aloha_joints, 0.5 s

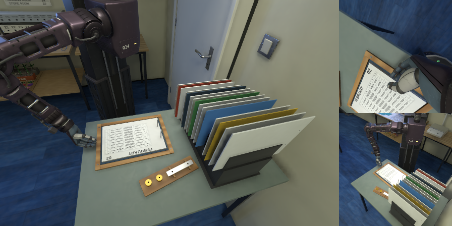R joints -20 90 -72 108 90 36 133, 200 -361 44, 79 55 -26, -10 -30 -95, 13, tips 13 27 105, 17 52 106, 3 52 106, -11 52 102, -24 54 92. Torso joints 739. Base. Camera 703 -518 660, -39 61 -70, 81 59 6
[-0.344, 1.575, -1.250, 1.893, 1.567, 0.634, 2.318, 0.16, 0.013, 0.027, 0.105, 0.017, 0.052, 0.106, 0.003, 0.052, 0.106, -0.011, 0.052, 0.102, -0.024, 0.054, 0.092, 0.739, 0.000, 0.000, 0.000]

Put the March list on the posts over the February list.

[-0.296, 1.787, -1.356, 2.121, 1.577, 0.902, 2.032, 0.16, 0.013, 0.027, 0.105, 0.017, 0.051, 0.106, 0.003, 0.053, 0.106, -0.011, 0.052, 0.102, -0.024, 0.054, 0.092, 0.739, 0.000, 0.000, 0.001]
